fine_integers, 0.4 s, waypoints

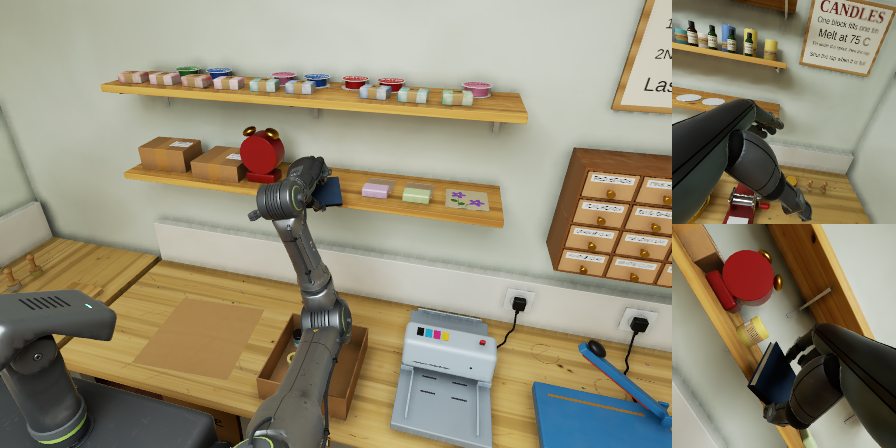R 728 -145 506, 69 -27 -67, 72 35 61, 46, tips 19 12 148, 20 98 149, 7 54 75, -12 51 67, -26 50 60. L 419 644 567, 63 42 -65, 35 -91 -25, 114, tips 18 13 147, 25 -124 148, 5 -124 149, -15 -125 145, -33 -123 122. Camera -191 -450 962, 84 24 -50, 27 -96 0
72782,-14543,50628,14227,18288,2922,4581,1913,1222,14817,2006,9785,14921,750,5381,7468,-1202,5083,6678,-2616,5000,6050,41943,64420,56674,-25400,-3235,-10585,11420,1789,1259,14701,2509,-12407,14843,474,-12448,14911,-1495,-12527,14466,-3343,-12295,12239

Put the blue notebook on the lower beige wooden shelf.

80218,-14304,50364,16186,19403,-334,3026,2285,5546,13902,2293,5419,13803,751,5342,7490,-1242,5039,6619,-2537,4916,6129,41945,64399,56684,-25398,-3223,-10596,11420,1790,1258,14702,2509,-12407,14843,474,-12448,14911,-1495,-12527,14466,-3343,-12295,12239
